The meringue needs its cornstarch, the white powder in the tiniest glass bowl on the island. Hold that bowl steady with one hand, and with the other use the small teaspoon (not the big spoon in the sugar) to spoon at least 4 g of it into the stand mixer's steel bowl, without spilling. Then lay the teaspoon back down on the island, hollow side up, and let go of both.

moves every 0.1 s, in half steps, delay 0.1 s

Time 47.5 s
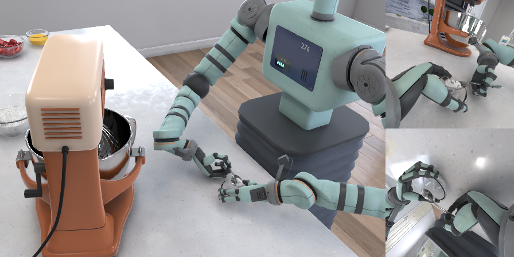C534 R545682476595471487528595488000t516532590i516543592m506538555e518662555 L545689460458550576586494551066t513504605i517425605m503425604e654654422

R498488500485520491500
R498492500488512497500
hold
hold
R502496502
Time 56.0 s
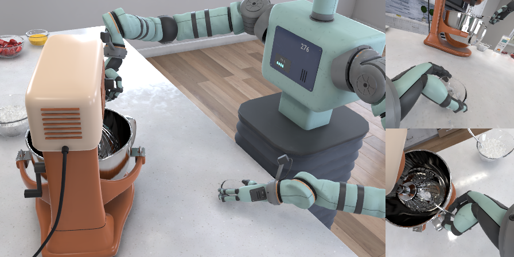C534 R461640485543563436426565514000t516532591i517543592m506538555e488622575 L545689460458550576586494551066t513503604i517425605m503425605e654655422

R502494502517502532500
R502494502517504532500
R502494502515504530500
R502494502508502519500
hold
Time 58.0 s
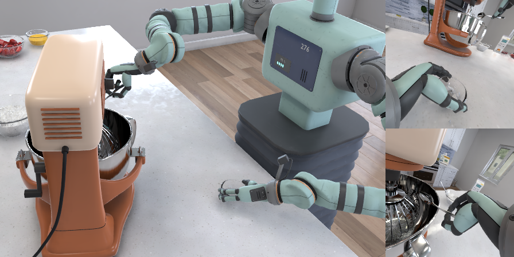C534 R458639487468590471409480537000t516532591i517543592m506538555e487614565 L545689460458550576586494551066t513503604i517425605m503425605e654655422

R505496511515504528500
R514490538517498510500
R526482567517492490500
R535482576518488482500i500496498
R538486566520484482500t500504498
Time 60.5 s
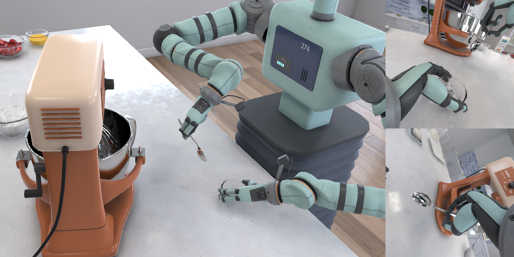C534 R511659473464593504452485414000t515533590i517542592m506538553e492622552 L545689460458550576586494551066t513503604i517425605m503425606e654654422

R547520472516466502500i500493495
R545520474514468501500t500506497i500495497
R528510485508482501500
R508502497502494500500
hold
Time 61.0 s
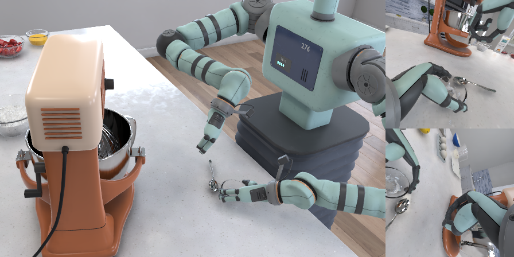C534 R521664466461592505474495404000t515533590i517541591m506538553e495622544 L545689460458550576586494551066t513503604i517425605m503425606e654654422

hold
hold
Rt501506497i501495497
Rt500501499i500499499
Rm500500502
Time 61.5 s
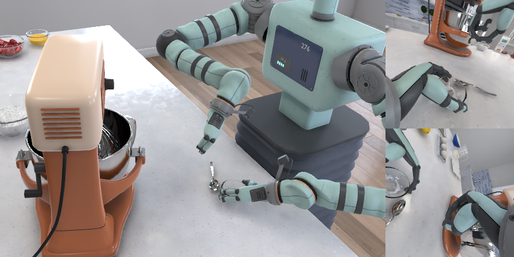C534 R520664466461592505474495404000t515533590i516541591m506538553e495622544 L545689460458550576586494551066t513503604i517425605m503425606e654654422

Ri500500499m500499503
Rt500501499
Rm499499502
R502498504498502498500i500499500m499500502
R505504509493512491500t500498500i500503501
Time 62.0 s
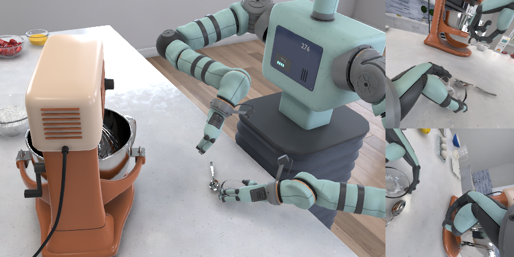C534 R520664467462592505474494404000t515533590i516542590m505537556e495622544 L545689460458550576586494551066t513503604i517425605m503425606e654654422

R507510515487522485500t500492502i499510501m500500502
R508510517484526482500t500490502i498514501m500498504
R508510517484526480500
R508512517484526480500t500495499m500500504
R509512515484526482500t500498499i500502500
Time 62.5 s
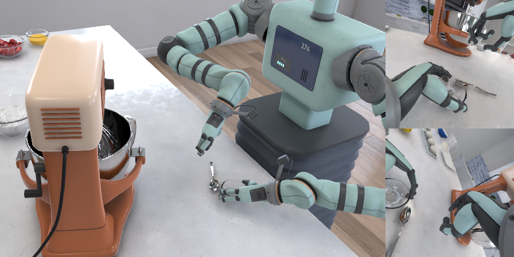C534 R523668470477597500453489412009t514523591i514556592m505535560e496629548 L545689460458550576586494551066t513503604i517425605m503425606e654654422

R509512515484526482500
R508512517484526480500t500501500i500499500m500501501
R508512517484526480500
R508514517484528480500
R508514517484528482500
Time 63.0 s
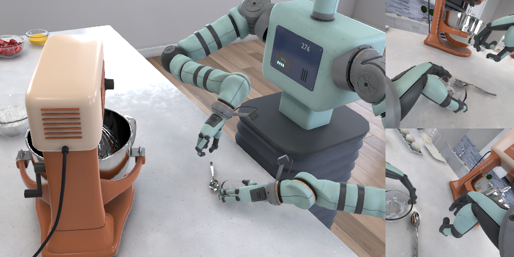C534 R525672473494599488430487429010t514523590i514556592m505536562e498639554 L545689460458550576586494551066t513503604i517425605m503425606e654654422

R508512517484526482500e512530521
R508512517484526480500
R508512517484526480500
R508512517484526482500
R508514517484526482500
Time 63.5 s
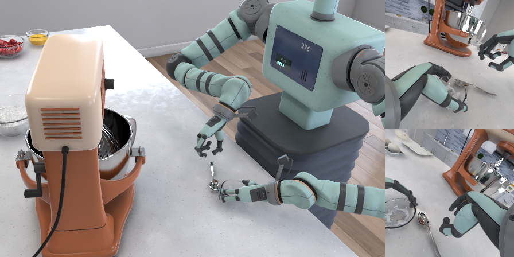C534 R528676477508595471412493453010t514523590i514556592m505537562e504650561 L545689460458550576586494551066t513503604i517425605m503425606e654654422

R510514517484526480500
R510514517484526480500
R510514517484526482500e537542530
R510514517484526482500e551552533
R510514517484526480500e559554534
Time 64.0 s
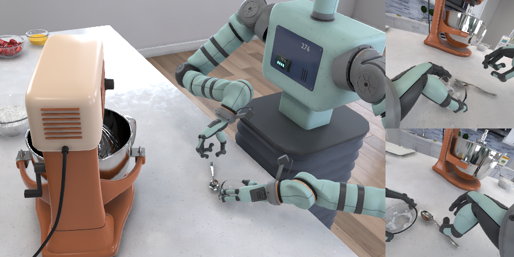C534 R531681480515587454403504477010t514523590i514556592m505537562e513662569 L545689460458550576586494551066t513503604i517425605m503425606e654654422

R510518517486526481500e561550534
R509526515487522485500e557540532
R507536511489516489500e549530531
R505540507494508495500e538522526
R502534504e529516517
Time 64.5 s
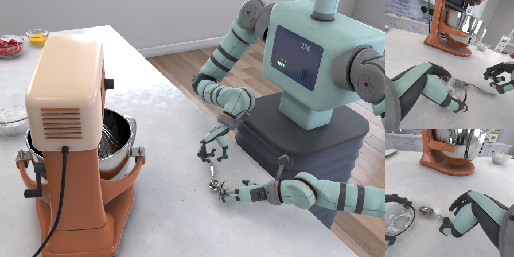C534 R533689483517580442401516493010t514523590i514556592m505537562e527672578 L545689460458550576586494551066t513503604i517425605m503425606e654654422

R500518502e515508509
hold
hold
hold
hold
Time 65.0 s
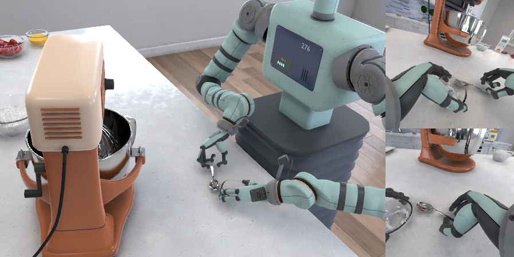C534 R533692482517580442401515493010t514523590i514556592m505537562e529673579 L545689460458550576586494551066t513503604i517425605m503425606e654654422

hold
R502500500501502488500
R502504498500502478500
R502506496500500474500
R500506496502500476500
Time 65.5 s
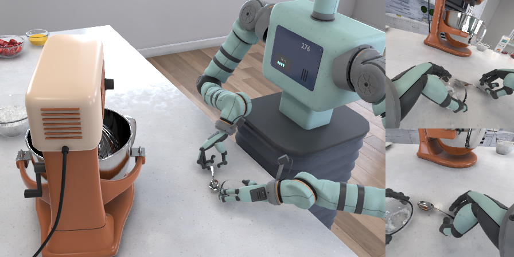C534 R533693482525578442404526494010t514523590i514556592m505537562e530673579 L545689460458550576586494551066t513503604i517425605m503425606e654654422

R500506498502502484500
R500506502
R502506502500500498500
R502504502e492496503
hold
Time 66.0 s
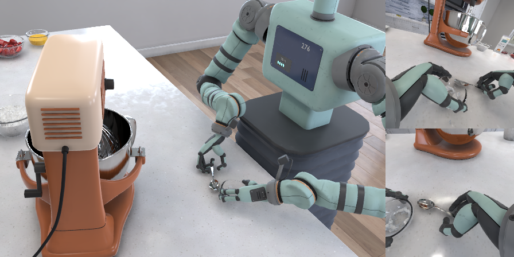C534 R533695481532576443407536495010t514523590i514556592m505537562e530673579 L545689460458550576586494551066t513503604i517425605m503425606e654654422

hold
hold
R500502502t500504500i500495500
R500502502500500502500
R502504502499500514500i500495500
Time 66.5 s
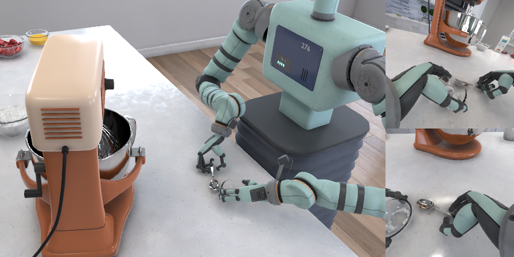C534 R533695481532576443406535495007t514525591i515553592m505537562e529673579 L545689460458550576586494551066t513503604i517425605m503425606e654654422

R502506502498500526500t500502500i500495500
R504506500497500532500t500502500i500495500
R504504500497500532500t500502500i500495500
R502502500498500520500t500503500i501495500
R502500502t500503500i501495500
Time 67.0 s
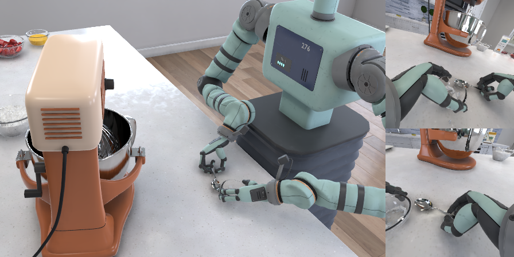C534 R533697481513580442401511494000t515528591i516546592m505537562e531674579 L545689460458550576586494551066t513503604i517425605m503425606e654654422

Rt500501499i500499499
Rt501504497i501497497m500500498
Rt501507496i501495496m500500497
Rt501506497i501496497
Rt500504499i500497499m500500497
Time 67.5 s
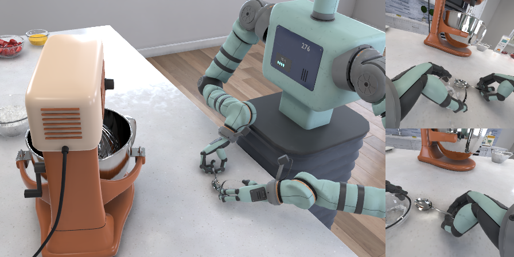C534 R533697481512580442401510494000t515530590i516544591m505537560e531674579 L545689460458550576586494551066t513503604i517425605m503425606e654654422

Rt500502500i500498500m500500497
R500496502t500504499i500496499
R500490504t501505498m500500497
R500484504t501506497i501495497e496498500
R501482506t501507497i501495497m500500498e496498500
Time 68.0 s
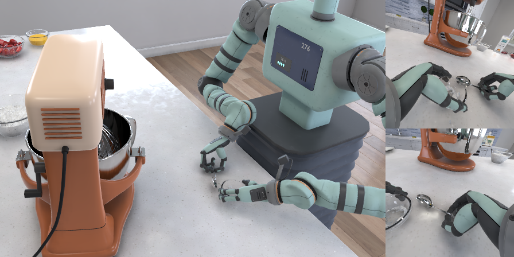C534 R533696482512580442401510494000t515531590i516543591m505537556e531674579 L545689460458550576586494551066t513503604i517425605m503425606e654654422

R501478508t501506497m500500498
R499468510i501495498
R499460512t501506497m500501498
R501458514t501507497i501494497e504502500
R501462514i501493496
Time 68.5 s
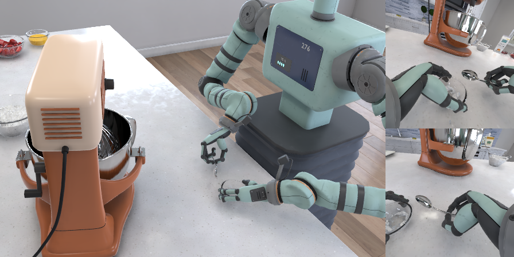C534 R533687484512580442401511494000t515532590i517542591m505538553e532674579 L545689460458550576586494551066t513503604i517425605m503425606e654654422

R499476508t501508496
R500490504
Rt501507497i501495497
Rt502508497i501494497
R500496500502498502500
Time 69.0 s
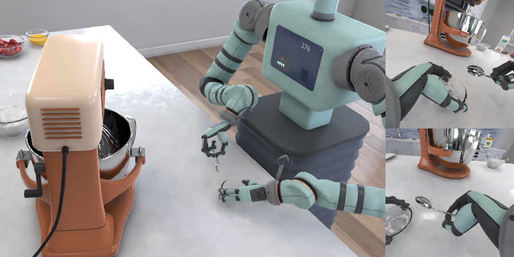C534 R532684485512580442401510494000t514532590i516542591m505538553e533674579 L545689460458550576586494551066t513503604i517425605m503425606e654654422

R497488494507488509500t502507497i501495497
R491482487511476515500t502506497
R490478483514472519500t502505497i499495497
R490478483516470520500e453472471
R491478485514470519500e450468473
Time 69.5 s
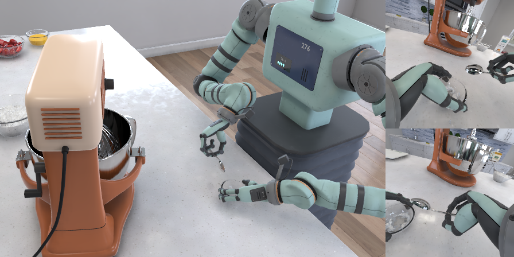C534 R531681482511587452403500477000t515532590i517542591m505538553e527672575 L545689460458550576586494551066t513503604i517425605m503425606e654654422

R491478485514470519500t501503498i500498499e454468476
R492476483514470519500m500500501e458468472
R492476483516470520500m500500502e460466472
R491478485516472520500e462464474
R491478485514472517500
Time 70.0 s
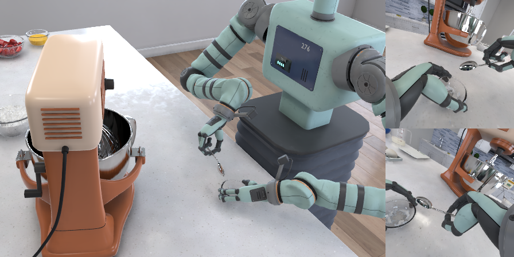C534 R528676477505595468414488450000t515531590i516543591m505538554e515663568 L545689460458550576586494551066t513503604i517425605m503425606e654654422

R491478485514470517500t501504498
R491478485514470519500t501505498i501496498
R492478483514470519500m500500499
R494478483514470519500
R493478485514470519500
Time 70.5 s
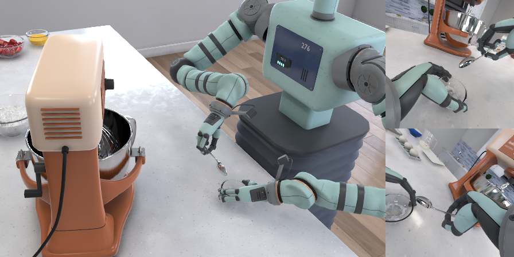C534 R525671473495598482435483426000t515532590i516543591m505538554e506652561 L545689460458550576586494551066t513503604i517425605m503425606e654654422

R493478485514472519500
R495478485514472519500
R499480486514470519500t501504498i500497498
R503484486512470521500i500497499m500500501
R507486487508470523500e488466479
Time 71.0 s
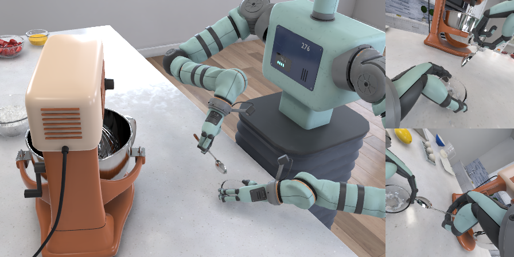C534 R523666468479597492461485409000t515532590i516543591m505538553e500642554 L545689460458550576586494551066t513503604i517425605m503425606e654654422

R513488487506470523500t501503498m500499502
R519490486504470522500
R525492486504470522500
R527494489502470524500
R529494489500470524500
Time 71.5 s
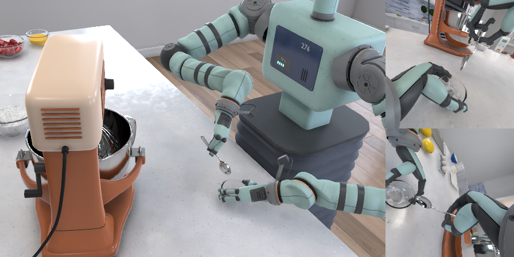C534 R527664464460591489492484402000t515531590i516543592m505537555e498635549 L545689460458550576586494551066t513503604i517425605m503425606e654654422

R529496489500470524500
R529496491500470524500
R529494491500472524500
R529496489500470524500e500474478
R529496489500470524500
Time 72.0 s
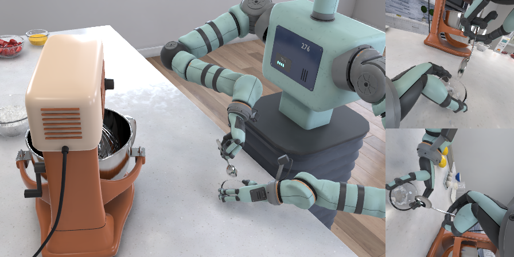C534 R535663460445579475523486404000t515531590i516543592m505537555e498631544 L545689460458550576586494551066t513503604i517425605m503425606e654654422

R529496489500470524500
R527498489502472522500
R523508488500476518500
R517520486501482514500
R509532485501490508500
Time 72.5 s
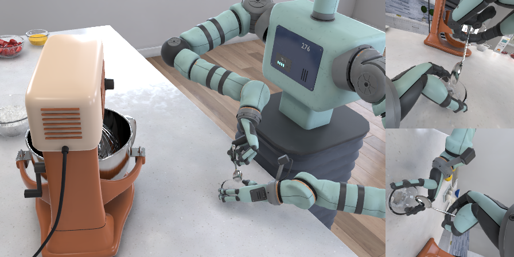C534 R541665455437567461549494413000t515531590i516543592m505537555e499625538 L545689460458550576586494551066t513503604i517425605m503425606e654654422

R505536486
R501534488
R501528490e509512493
R502516496e505504494
hold
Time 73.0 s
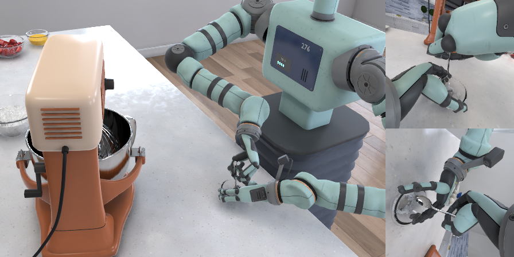C534 R542674451437566459551496414000t515531590i516543592m505537555e502629535 L545689460458550576586494551066t513503604i517425605m503425606e654654422

hold
hold
hold
hold
R498500504497506510500
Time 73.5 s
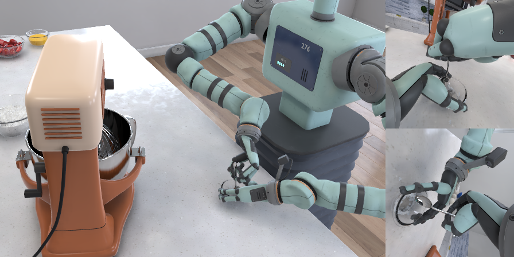C534 R542674451437566459551496414000t515531590i516543592m505537555e502629535 L545689460458550576586494551066t513503604i517425605m503425606e654654422

R493502507494512518500
R491500515494518518500
R490498523495524514500
R492498523497530508500t501503499i501496497
R494498520500536500500t501504499
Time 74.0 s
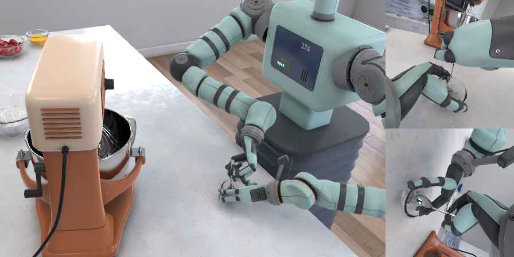C534 R539675455423556470535498406000t515531590i516543592m505537555e508639535 L545689460458550576586494551066t513503604i517425605m503425606e654655422

R494498518501538494500i501495497m500501499
R494498516501538492500t501506498i501495497e544550500
R494498516501538490500t501507497i501494496m500501498e544546500
R493498515499536486500
R493500515500534482500
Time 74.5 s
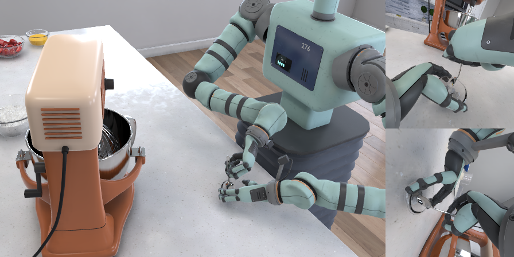C534 R537675459422563496503498400000t515532591i517542591m505538554e517651536 L545689460458550576586494551066t513503604i517425605m503425606e654654422

R493500515500534482500
R493500515498532480500i500493496
R493502515494528477500
R494504518492526475500i500494496e521520510
R494502518493524473500t502505497i501495497e505510507
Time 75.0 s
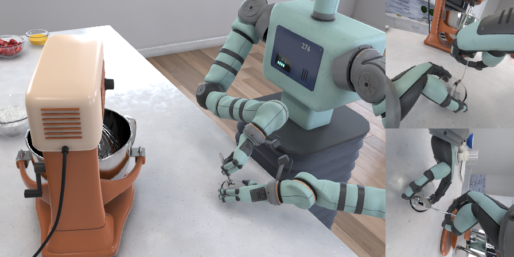C534 R536677463439577516473498404000t515532591i516542591m505538553e529661538 L545689460458550576586494551066t513503604i517425605m503425606e654654422

R495498506491516473500t501503498i500497498e497502506
R495494491486510475500t501503499m500500501
R493496485484512476500
R493502485486516477500i500498499m500499502
R493512493490522477500
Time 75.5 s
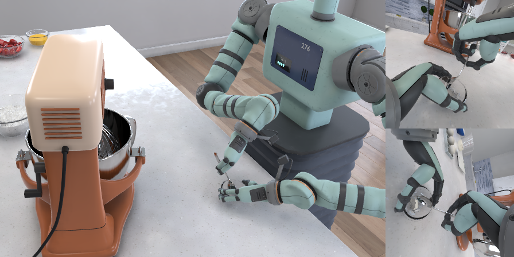C534 R535677462462592514458497409000t515531591i516542591m505538554e529662540 L545689460458550576586494551066t513503604i517425605m503425606e654654422

R492520501492526479500e504504504
R501514506493518489500e494498503
R511504509494506499500e489498505
R515498509493488509500t501504498i501496498e477494510
R516494506493474515500t501505497i501496497m500501499e463486513
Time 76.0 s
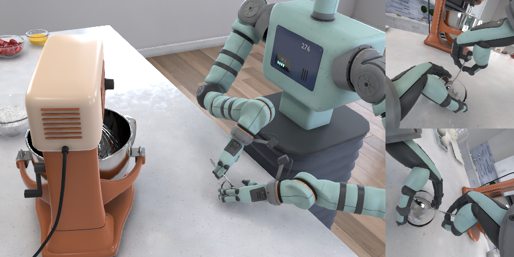C534 R535681462474596512446496416000t515531591i516543592m505537555e529663541 L545689460458550576586494551066t513503604i517425605m503425606e654654422

R512492505495466514500t501504498i501496498e454476514 Lt499495501i501504500m500502499
R508492505499466510500t501503498i500497498e455472512
R504486500505476515500t501503499m500500501
R504478496510488523500i501496498 Lm500502500
R507470493513498527500i501497499
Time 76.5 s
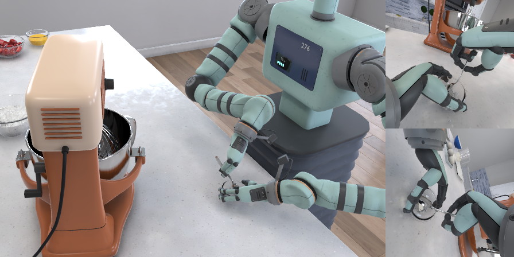C534 R537678462456590503472490405000t515531591i516543591m505538555e520657541 L545689460458550576586494551063t513502605i518426605m503426605e654654422

R505468492512504523500 Lt500495500
R494470499502502502500i500497498
R481476510488498481500
R474480516483498472500
R479482514485498472500e463492533
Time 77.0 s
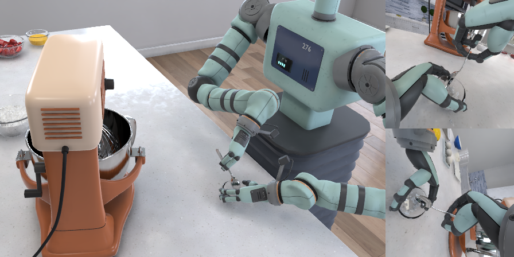C534 R535672461456590503471489405000t515531591i516543592m505538555e521657540 L545689459458550576586494551063t513502604i518426605m503427605e654654422

R489486507492498483500
hold
hold
hold
hold
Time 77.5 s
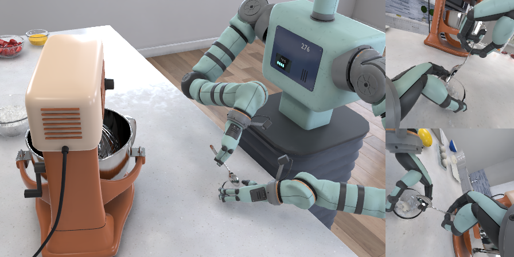C534 R533670462465594498471487405000t515531591i516543592m505538555e516656544 L545689459458550576586494551063t513502604i518426605m503427605e654655422

hold
R500498504
hold
hold
hold
